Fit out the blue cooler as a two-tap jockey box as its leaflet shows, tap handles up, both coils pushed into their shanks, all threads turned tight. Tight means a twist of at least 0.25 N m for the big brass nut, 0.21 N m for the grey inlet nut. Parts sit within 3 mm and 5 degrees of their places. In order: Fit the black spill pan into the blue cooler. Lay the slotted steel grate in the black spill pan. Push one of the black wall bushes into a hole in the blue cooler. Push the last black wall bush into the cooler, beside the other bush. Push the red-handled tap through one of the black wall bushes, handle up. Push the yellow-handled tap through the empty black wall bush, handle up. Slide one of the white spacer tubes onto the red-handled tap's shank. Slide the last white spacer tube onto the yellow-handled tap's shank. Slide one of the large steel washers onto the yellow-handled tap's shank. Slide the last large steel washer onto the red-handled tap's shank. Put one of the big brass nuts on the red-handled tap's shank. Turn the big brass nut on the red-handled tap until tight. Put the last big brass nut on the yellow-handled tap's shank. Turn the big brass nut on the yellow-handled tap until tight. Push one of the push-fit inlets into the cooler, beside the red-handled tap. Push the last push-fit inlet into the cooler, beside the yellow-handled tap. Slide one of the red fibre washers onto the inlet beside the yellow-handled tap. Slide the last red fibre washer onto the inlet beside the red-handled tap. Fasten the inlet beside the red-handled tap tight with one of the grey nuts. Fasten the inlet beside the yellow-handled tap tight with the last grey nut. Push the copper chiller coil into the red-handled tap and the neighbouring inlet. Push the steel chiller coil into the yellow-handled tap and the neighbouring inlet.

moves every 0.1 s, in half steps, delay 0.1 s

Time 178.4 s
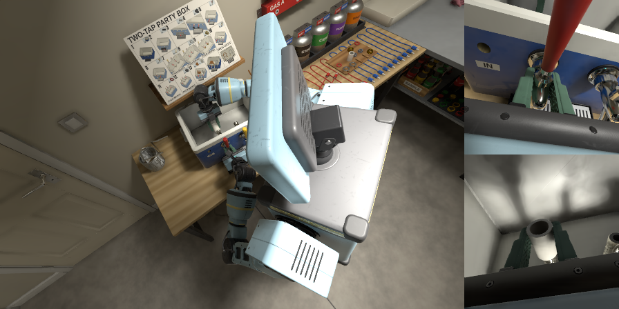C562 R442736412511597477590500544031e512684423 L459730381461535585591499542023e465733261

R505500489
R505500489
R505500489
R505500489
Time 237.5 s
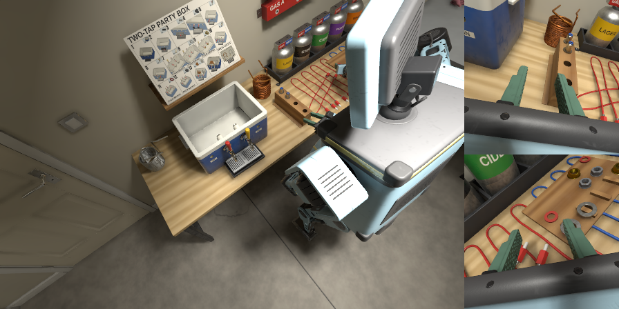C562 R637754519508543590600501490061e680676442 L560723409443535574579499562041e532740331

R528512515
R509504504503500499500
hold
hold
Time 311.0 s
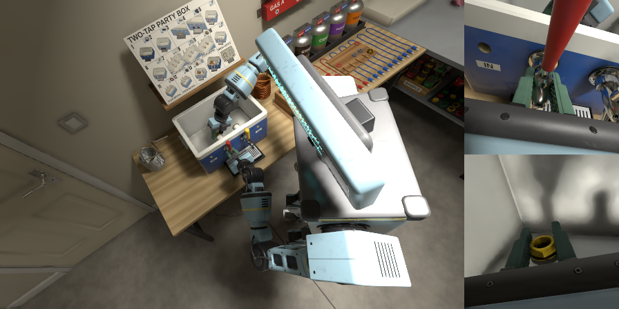C562 R442739400473595483580532550030e516659449 L462730376451535580585499553023e495727256

R512502508541502435500e390468428
R514498508542502431500e385474410
R514496508542502431500
R512494508539502439500
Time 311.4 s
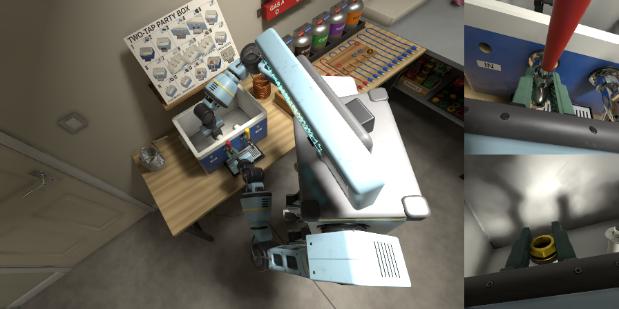C562 R445739402521597512582475552030e493655432 L462730376450535580585499553023e495727256

R509492504531502451500
R504494502520502472500
R501496498506502492512
hold
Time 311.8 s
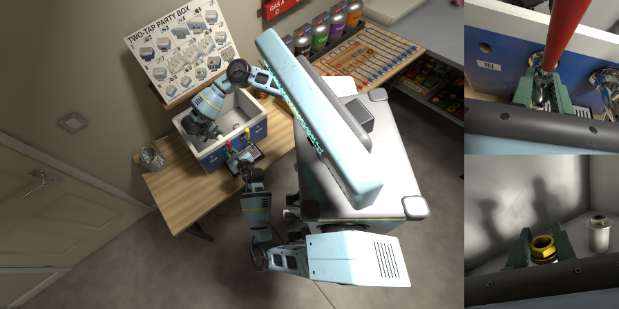C562 R446738403542587526574450546030e484657421 L462730376451535580585499553023e495727256

hold
hold
R499502502498500504500
R496504500486500522500
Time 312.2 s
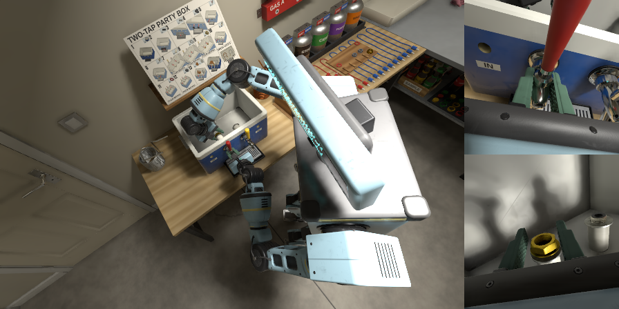C562 R446738402540588525575453546042e485657421 L462730376451535580585499552023e494726256

R491506496474500543500e557480572
R489506495464500559500e582482590
R488504492459500565500e601500597
R484498491456500568500e612516593
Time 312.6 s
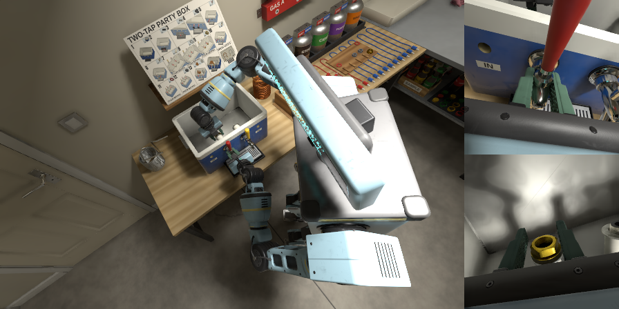C562 R443739401498600499585502552042e501654439 L462730376451535580585499552023e494726256

R486498492457500566500
R488494492461500561500
R489494495470498550460
R495496498482500529460
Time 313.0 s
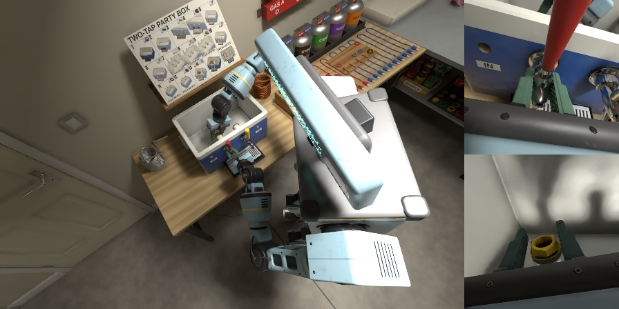C562 R441738399459588475575548546033e522660452 L462730376451535580585499552023e494727256

R498498499493500510460
hold
R500500500502500495500
R504502502513500477500
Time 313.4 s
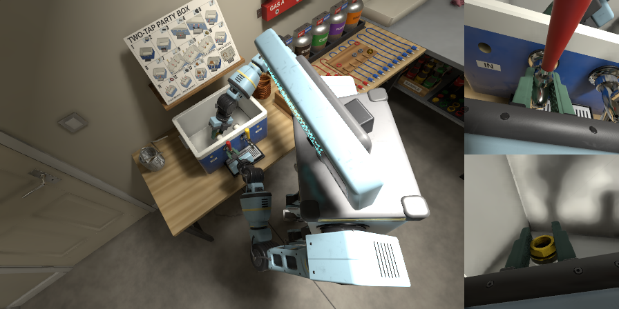C562 R441738399459587475574548546030e523661452 L462730376451535580585499553023e495727256

R507504503526500457500
R510506507536502441500e400466444
R512504508542502433500
R514500508542502431500
